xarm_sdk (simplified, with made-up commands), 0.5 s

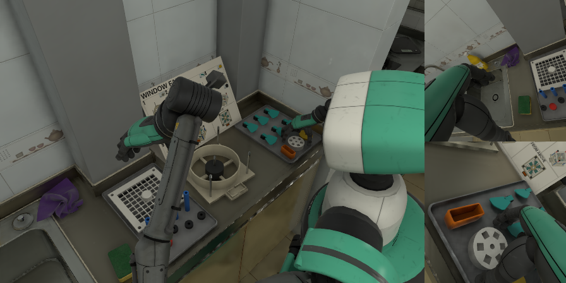R 284 -516 805, 0 1 -100, 97 22 0, 86, tips 15 -4 124, 24 97 126, 6 97 126, -10 40 66, -22 39 59. L 424 172 1247, 0 0 -100, -100 0 0, 96, tips 15 12 123, 21 -106 124, 4 -106 125, -13 -107 122, -28 -104 102. Base. Camera 110 507 1719, 36 -63 -69, -87 -49 1
right.set_servo_cartesian([284.0, -516.1, 804.8, 180.0, -0.5, 102.9])
right.set_gripper_position(764)
right.move_thumb(15.1, -3.9, 124.3)
right.move_index(23.7, 97.3, 125.5)
right.move_middle(6.0, 97.5, 125.7)
right.move_ring(-9.6, 40.1, 66.4)
right.move_little(-21.6, 39.3, 59.3)
left.set_servo_cartesian([423.7, 172.2, 1247.0, -180.0, -0.1, -89.9])
left.set_gripper_position(850)
left.move_thumb(15.1, 12.0, 123.1)
left.move_index(21.1, -105.7, 124.2)
left.move_middle(4.0, -106.2, 125.3)
left.move_ring(-12.5, -106.9, 121.6)
left.move_little(-28.1, -104.4, 102.2)
base.move(0.0, 0.0, 0.0)

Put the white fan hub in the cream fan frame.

right.set_servo_cartesian([284.1, -516.2, 804.1, 180.0, -0.5, 102.9])
right.set_gripper_position(628)
right.move_thumb(15.3, 6.1, 124.3)
right.move_index(23.6, 90.0, 125.6)
right.move_middle(6.0, 90.6, 125.7)
right.move_ring(-9.6, 40.1, 66.5)
right.move_little(-21.1, 39.0, 60.1)
left.set_servo_cartesian([423.6, 172.2, 1247.0, -180.0, -0.1, -90.0])
base.move(0.0, 0.1, 0.0)
